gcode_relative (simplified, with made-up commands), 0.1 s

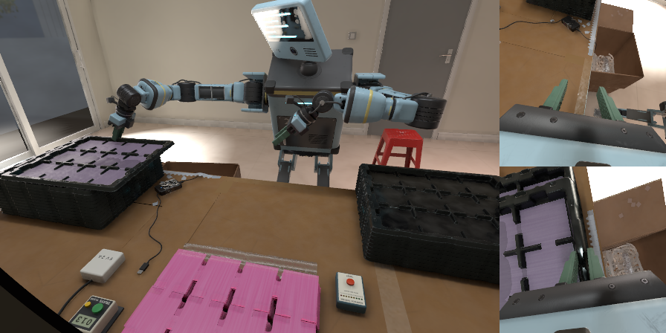R 403 -793 173, 2 -52 -86, -100 -4 0, 19. L 396 -84 209, 1 -73 -69, -100 -1 0, 55. Camera 1316 62 560, -86 -24 -45, -25 97 -3

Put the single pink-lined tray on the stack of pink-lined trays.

T1 G91 G1 X0.1 Y-0.5 Z0.2 A0.0 B0.0 C0.0 S0.3
T2 G91 G1 X0.2 Y0.6 Z-0.2
